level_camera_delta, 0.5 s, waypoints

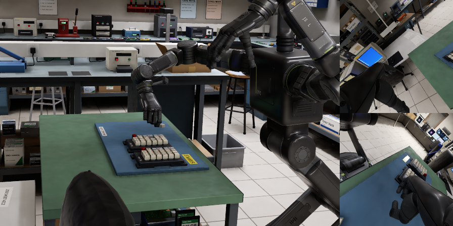R -47 540 1858, -3 100 4, 46 4 -89, 11, tips 17 29 107, 18 66 108, 7 43 74, -10 40 66, -22 39 60. L 168 177 1223, 0 100 0, 96 0 27, 96, tips 15 12 123, 21 -106 124, 4 -106 125, -13 -107 122, -28 -104 102. Base. Camera 589, 1 25 97, 100 -4 0

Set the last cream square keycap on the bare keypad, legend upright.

R534519615497471497501t500499500i500500500m500500500r500500500l500500500 L500501500500500500500 B500500500
